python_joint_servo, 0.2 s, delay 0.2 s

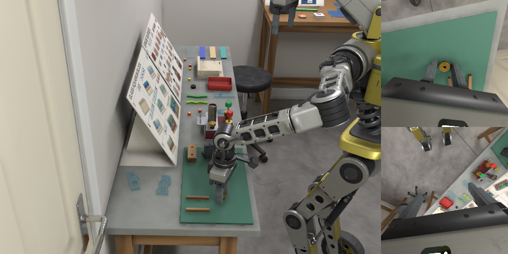R joints 132 7 -92 85 -49 97 -101, 339 36 363, 0 0 -100, 0 100 0, 110. L joints 70 114 -98 93 97 -64 -7, 187 620 22, 0 0 -100, -26 96 0, 35. Torso joints 419. Camera -366 1484 889, 53 -67 -52, -78 -62 1
right.servo_j([2.303, 0.128, -1.598, 1.476, -0.851, 1.697, -1.756])
right.gripper.move(0.110)
left.servo_j([1.230, 1.985, -1.707, 1.632, 1.695, -1.116, -0.126])
left.gripper.move(0.035)
torso.move(0.419)

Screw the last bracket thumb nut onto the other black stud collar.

left.gripper.move(0.000)
